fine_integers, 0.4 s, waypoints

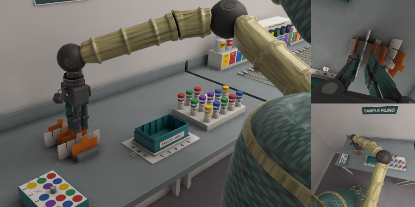R 744 221 109, 1 -1 -100, 97 23 1, 20. Base. Camera -213 491 669, 77 -46 -44, -50 -87 3
74381,22127,10943,19479,24515,21,2003,0,0,0

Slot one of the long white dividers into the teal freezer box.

74190,22145,8003,19523,24562,-73,2003,7,0,-1
